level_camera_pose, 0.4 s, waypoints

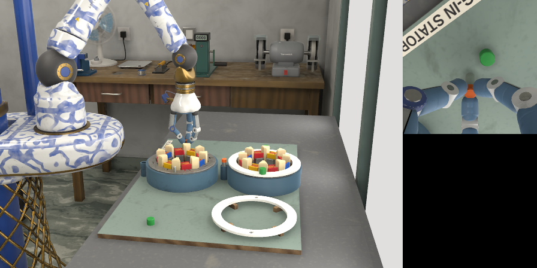R -50 475 1408, 0 100 0, 96 0 29, 8, tips 0 -12 146, 10 6 146, -10 6 146. Base. Camera 528, 0 31 95, 100 1 0
R487619602500600500596500529008t500500500i500500500m500500500 B500500500

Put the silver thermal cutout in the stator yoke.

R483606595500600500596500529000t500506497i492495496m506497497
